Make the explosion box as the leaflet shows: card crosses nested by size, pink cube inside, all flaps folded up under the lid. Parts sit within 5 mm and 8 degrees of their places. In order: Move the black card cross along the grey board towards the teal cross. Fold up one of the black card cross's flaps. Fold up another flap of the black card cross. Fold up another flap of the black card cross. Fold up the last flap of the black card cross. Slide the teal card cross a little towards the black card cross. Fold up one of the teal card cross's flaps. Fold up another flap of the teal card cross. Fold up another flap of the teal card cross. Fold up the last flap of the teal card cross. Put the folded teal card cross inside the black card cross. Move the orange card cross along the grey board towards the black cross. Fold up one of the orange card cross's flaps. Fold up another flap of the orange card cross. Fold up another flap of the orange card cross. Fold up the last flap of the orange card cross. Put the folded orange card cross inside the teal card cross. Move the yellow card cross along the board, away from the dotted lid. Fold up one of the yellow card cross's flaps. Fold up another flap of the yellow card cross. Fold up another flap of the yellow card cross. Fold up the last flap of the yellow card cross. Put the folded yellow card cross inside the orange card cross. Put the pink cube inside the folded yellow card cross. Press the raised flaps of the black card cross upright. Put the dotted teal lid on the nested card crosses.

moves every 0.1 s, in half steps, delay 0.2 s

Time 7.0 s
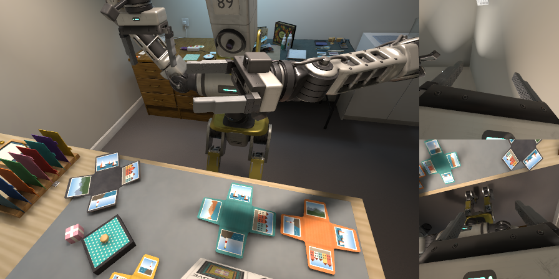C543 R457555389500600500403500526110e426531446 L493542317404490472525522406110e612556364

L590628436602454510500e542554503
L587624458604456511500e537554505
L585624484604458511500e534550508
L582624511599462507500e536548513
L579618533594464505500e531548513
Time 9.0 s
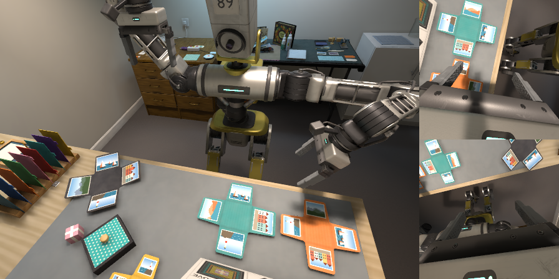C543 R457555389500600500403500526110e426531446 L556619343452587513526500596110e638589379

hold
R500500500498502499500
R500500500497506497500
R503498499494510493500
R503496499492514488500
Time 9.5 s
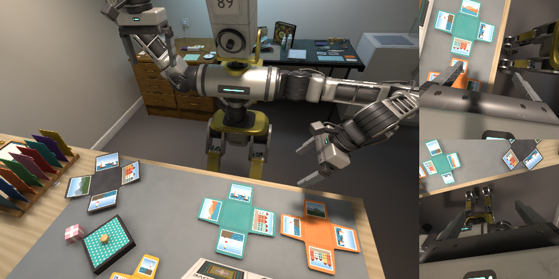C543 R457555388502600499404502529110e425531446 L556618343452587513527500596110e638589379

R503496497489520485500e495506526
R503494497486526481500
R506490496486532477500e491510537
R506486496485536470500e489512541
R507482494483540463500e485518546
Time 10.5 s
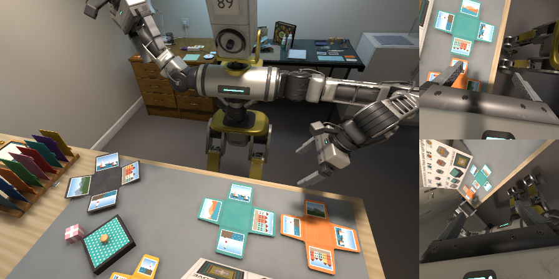C543 R460546386543581461455557569110e419539466 L556619343452587513527500596110e638589379

R493438497493546419500e475550548
R486430498497542410500e475556544
R478424501500536402500e474562537
R468420504505530396500e472566531
R460418507510520389500e470568524
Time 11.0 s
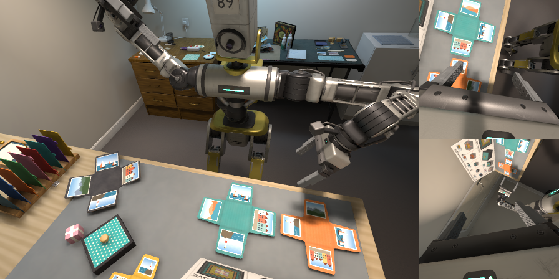C543 R456527385569527433544558569110e412554478 L556619343452587513527500596110e638589379

R450422510515512382500e470572515
R440428509518502380500
R432438506521490377500
R429450498526480376500e468568484
R430464490528472377500e468564473
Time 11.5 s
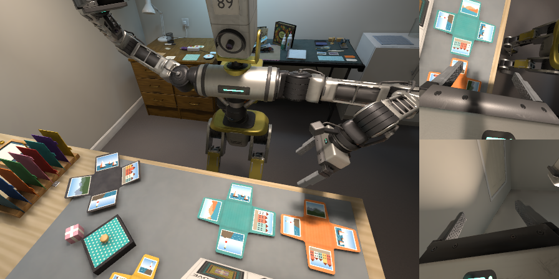C543 R441508387560463429566472570110e404572482 L556618343452587513527500596110e638589379

R435478479531464379500e470558468
R445496466535456380500e472550462
R454514450539452382500
R463532433542452383500
R469552418548454386500
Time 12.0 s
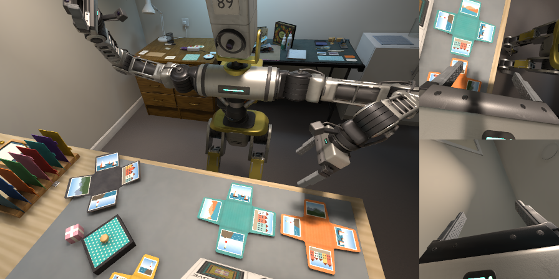C543 R427505380530437428482422560110e397587472 L556618343452587513527500596110e638589379

R475574405553460388500
R474602396559470390500
R472628395563482396500e491498453 Le499500502
R473652404569492403500e495492461 Le499500502
R476666423570502410500
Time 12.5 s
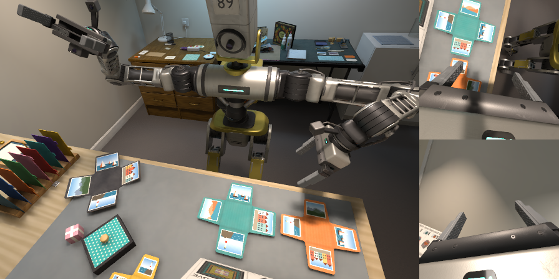C543 R419532351500472404403477507110e392590457 L556618343452587513527500596110e638589379

R481678442573512418500
R486682466575520425500
R495676491573526435500
R500664515571530445500
R501650533569532453500
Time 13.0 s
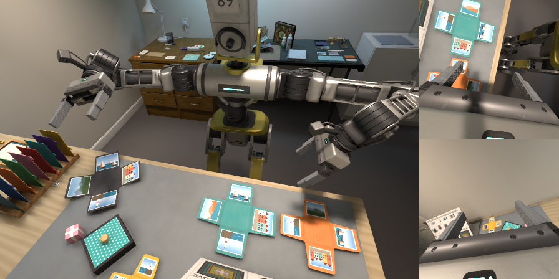C543 R416575341489536408409533524110e391591446 L556618343452587513527500596110e638589379

R501634548566534461500
R503616560561536467500
R503594564554536475500
R502578564549534482500
R500562561543532485500
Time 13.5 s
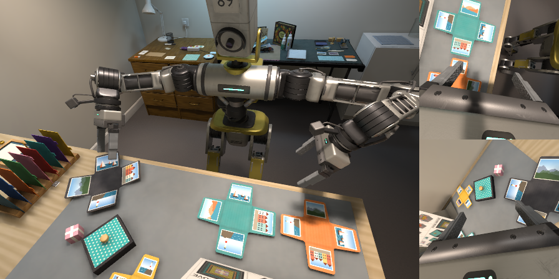C543 R417609354487585448437533570110e392593439 L556618343452587513527500596110e638589379

R499550558540530488500
R500540552534526491500e507402531 Le499500502
R499532545528524495500e506396533
R494528552526528494500e507416531
R489528558529530493500e506440526
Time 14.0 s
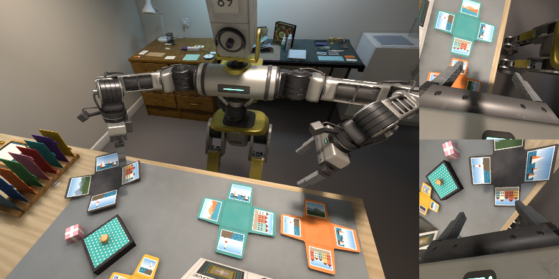C543 R418621367486597480457512589110e392588438 L557619343452587513527500596110e638589379

R491520548522524494500
R497512523512512498500
R500506506
R499502502
hold
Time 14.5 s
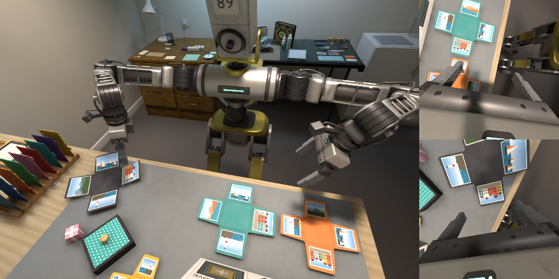C543 R416625375487599496471500596110e393581441 L556618343452587513527500596110e637589379

hold
hold
R500518500 L482504501500498500460
R497540501 L462510503500496500460
R496560500501502498500 L442516504500494500460
R496570500 L429518505500494500460e471488460
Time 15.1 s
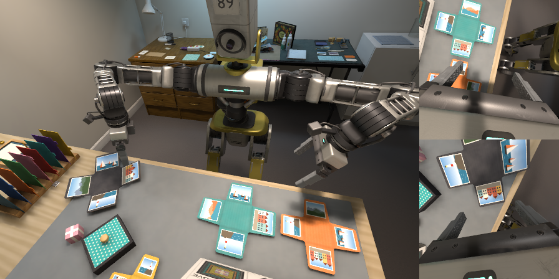C543 R416629375486599496470500596110e392582442 L553619343452587513525500597080e636589377

R497568501 L419520507500496500460
R497562503 L413520507500496500500
R497548501 L408524507500496500500
R499532502 L408524507499496502500
R502516501 L410522508499496502500e433490448
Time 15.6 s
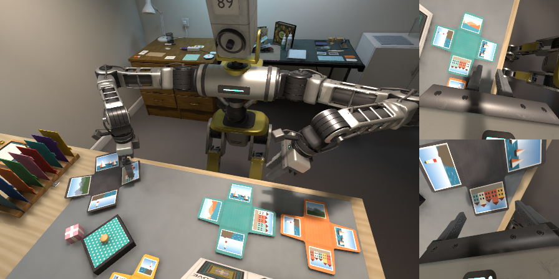C543 R415645375487599496471500596110e392586442 L531625344452587511521500598030e624587362

L411522506499494502500
L409522505500494500500
L408524507500496500500
L409522505499496502500
L411522506499494502500e417498470
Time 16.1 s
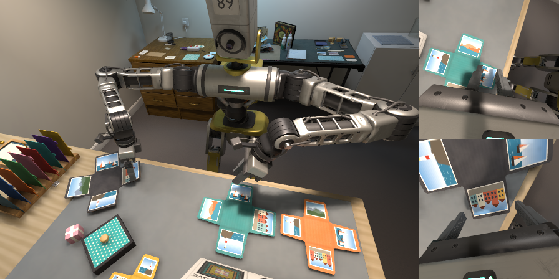C543 R415647375487599496471500596110e392587442 L506631346451587509517500598030e604586349

L411522506e415496475
L411522506500496500500e413498481
L422520504500494500500
L436516503
L455510503499496502500
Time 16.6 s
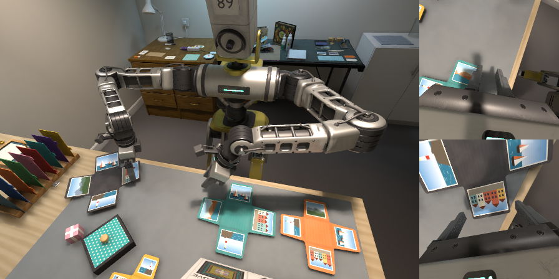C543 R415647375487599496471500596110e392587442 L481638348451587507513500599030e582586342

L469506502499496502500
L485504500
L496502500500498500500
L500500500
hold
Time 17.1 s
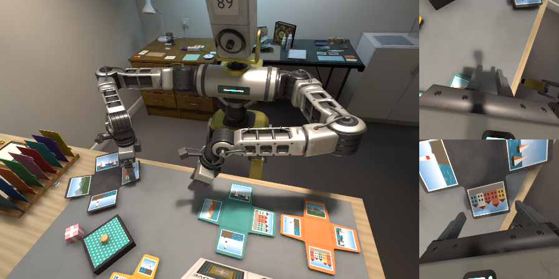C543 R415647375487599496471500596110e392587442 L475639348450587505510500599030e574587342

R498502499
R500512500
R500524500
R502528501502500501500
R502528501e500496496
R500522500
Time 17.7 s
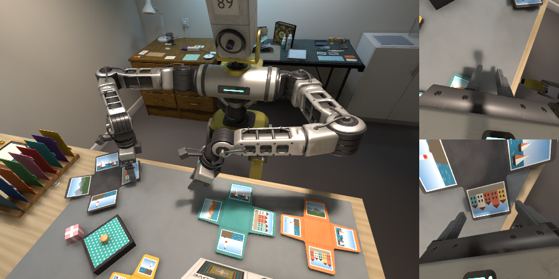C543 R415651375487599496471500596110e392588442 L475639348450587505510500599030e574587342

R498514499
hold
hold
R500500500500500500490
hold
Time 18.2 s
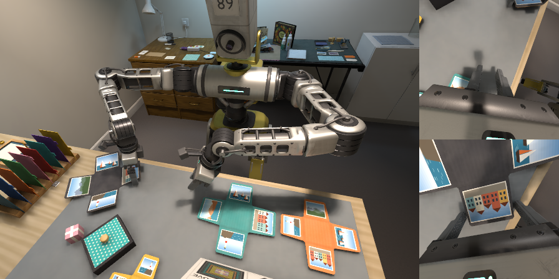C543 R415655375487599497471499596110e392587441 L475639348450587505510500599030e574587342

hold
hold
R500500500500500500490
hold
hold
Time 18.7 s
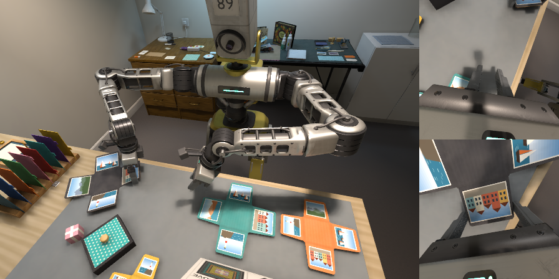C543 R415655375487599497471499596096e392587441 L475639348450587505510500599030e574587342

hold
R500500500500500500492
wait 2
R500494500
R500486500
R500476500500492500500
R500468500500482500500
R500460500500474500500
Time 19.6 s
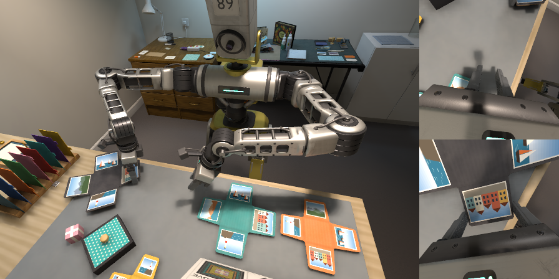C543 R415652375487599496469499595096e392587442 L475639348450587505510500599030e574587342

R504454502500468500500
R514450502500464500500
R526454505500464500500
R541470506500466500500
R553488507500466500500
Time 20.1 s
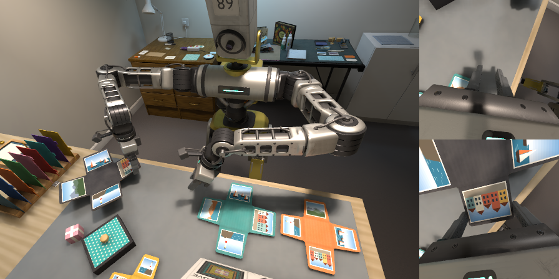C543 R418640376489599492443500582096e392586444 L475639348450587505510500599030e574587342

R560498508500464500500
R562500508500464500500
R562500508500464500500
R560502508500464500500e505480474
R557508509501464498500
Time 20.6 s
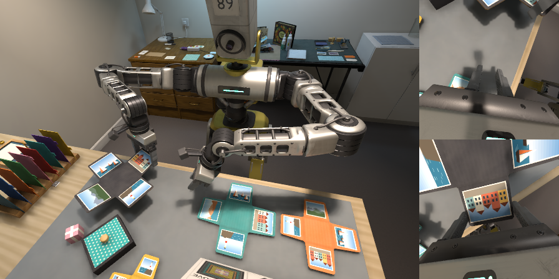C543 R434639378491599489419499559096e392584440 L475639348450587505510500599030e574587342

R553518507501464498500
R537534505500464500500
R518546503500464500500
R506550502500464500500
R500544500498468499500
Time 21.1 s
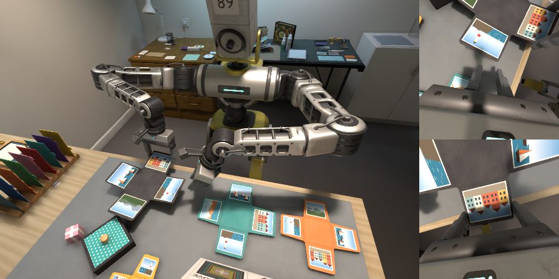C543 R445647380496599487403499525096e393583434 L475639348450587505510500599030e574587342

R500534500498478499500
R500526500500488500500
R500518500
R500512500500498500500
hold
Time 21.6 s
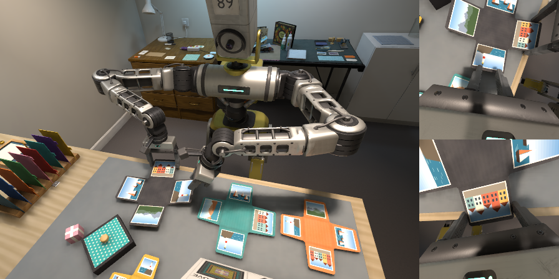C543 R445654380498599487401500510096e393586434 L475639348450587505510500599030e574587342

R500500500500500500514
R500500500
hold
hold
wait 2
R500496500500484500500 L484508502
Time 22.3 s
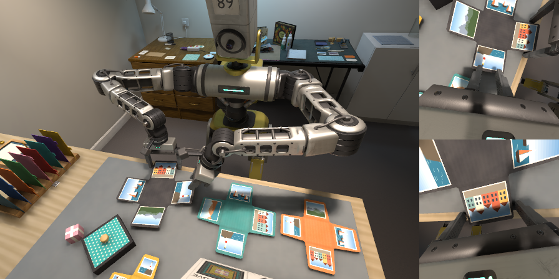C543 R445655380498599486400500510110e393586434 L475639348450587505510500599030e574587342

R500494500500468500500 L465516505
R498492499498462499500 L448526506
R499488502498462499500 L439530507
R501486503498462499500 L439530507e440514508
R503486503501462498500 L448528506e449512509
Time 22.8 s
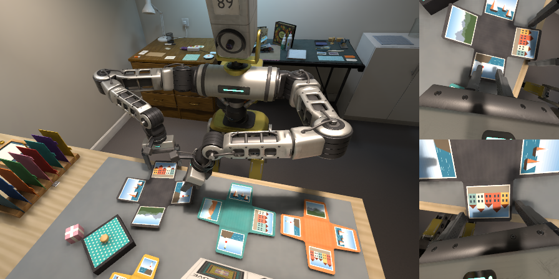C543 R445653380502599486401500484110e392587437 L465644349450587505510500599030e564590342

R504488506501462498500 L464526504e464514509
R503490508500464500500 L482524501e481512505
R504490510498464499500 L494514500
R504490510498462499460
R504494510500462500460
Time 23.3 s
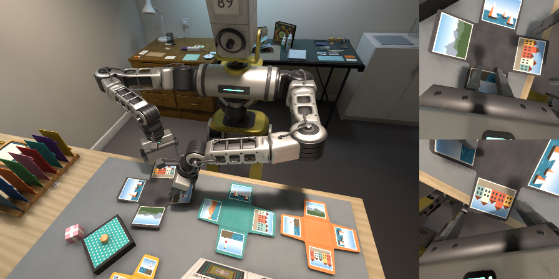C543 R446650382508599487413501451110e392587441 L457650350450587505510500599030e555593344

R506496511500462500460
R505498513500462500460
R505498513500462500460
R505500513498462499463
R507500514498462499500
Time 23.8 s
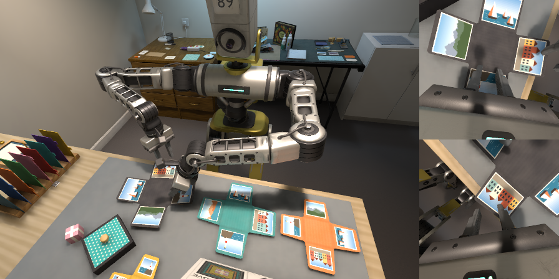C543 R447648385513599491438501421014e392588443 L457650350450587505510500599030e555593344

R507500514500462500500
R505502513500462500500
R504502510501462498500
R504500510499464497500e501494503
R502500505498464499500
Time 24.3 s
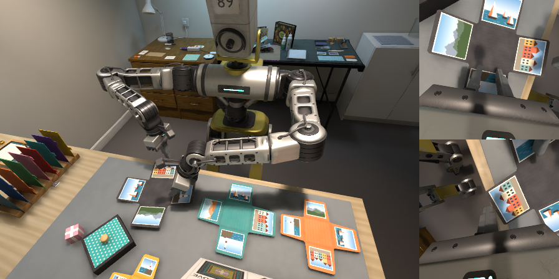C543 R449649389516599495467501406000e391588444 L457650350450587505510500599030e555593344

R503500503500464500500
R501502503500478500500
hold
R500500500500500500500
hold
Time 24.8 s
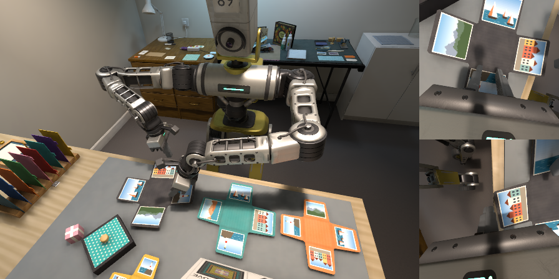C543 R449649390517598498489500401000e391588444 L457650350450587505510500599030e555592344

hold
R500504500 L500508500
R500510500 L499514502
R498518499 L499516502
R499522497 L500514500
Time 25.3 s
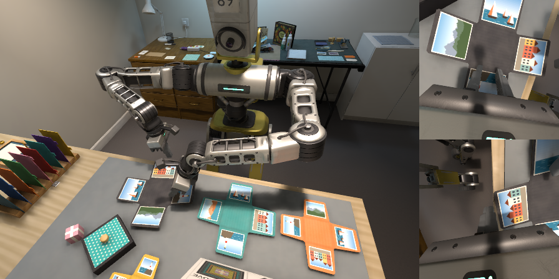C543 R449650389517598499489500401000e391588443 L457652350450587505510500599030e555593344

R501518498 L500514500
R501512498 L500514500
R499508491
R498504484
R497492486
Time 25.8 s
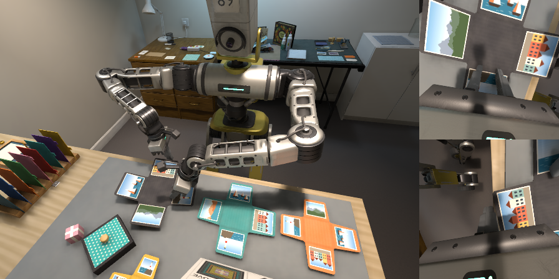C543 R449654388517598499489500401000e392588442 L456654350450586505510500599030e555595344

R498480488
R498470484
R497466481
R495464476
R496464472
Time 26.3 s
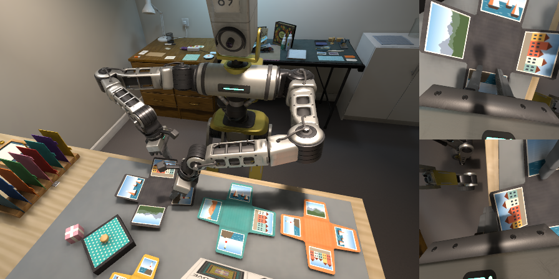C543 R449648385518598499490501401000e392587440 L456654350450586505510500600030e555595344

R496464464
R495466455
R492470442e509476458
R492476432e513476449
R490492424e514484445
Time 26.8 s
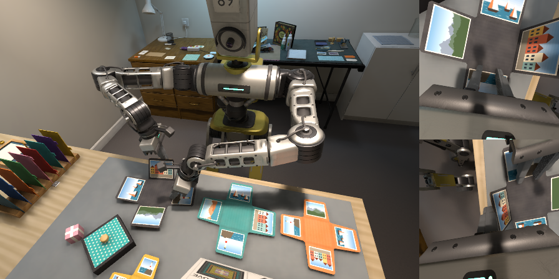C543 R447639373517598499489501401000e393582432 L456654350450586505510500600030e555595344

R492510427
R491530438
R494542448
R494548458
R497546466
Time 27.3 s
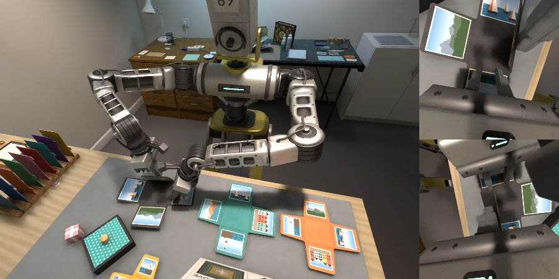C543 R446643357518598499489501401000e397581418 L456654350450586505510500600030e555595344

R497542477
R497534486
R499518493
R499506497
hold
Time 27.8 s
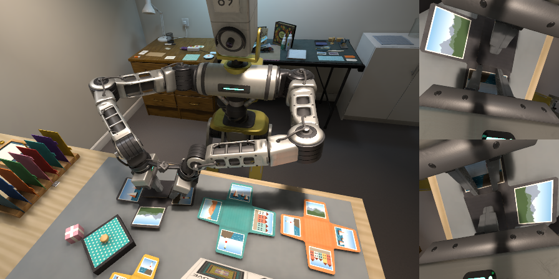C543 R445653352517598499489501401000e399585413 L456654350450586505510500600030e555595344

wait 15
R501480509e500484506
R501458518
R504450528
R503454534
R506460542
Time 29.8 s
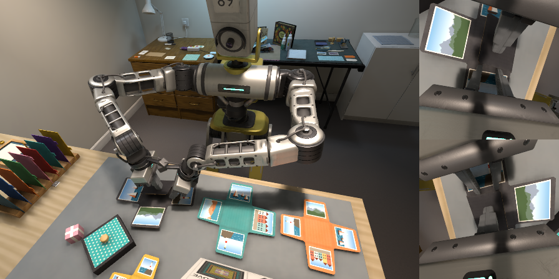C543 R446646355517598498489500401000e398582416 L456654350450586505510500600030e555595344

R508464549
R508476560
R506484563
R504470543496500500500
R502454512493500501500
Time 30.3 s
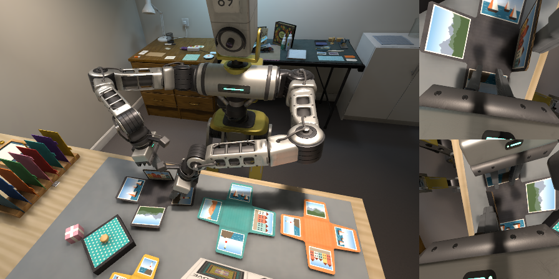C543 R447638368517598498489500401000e394581428 L456654350450586505510500600030e555595344

R498464464493498501500e507480483
R491486423494498500500e516478452
R488508404494500500500
R487522401491500501500
R490532400490500502500
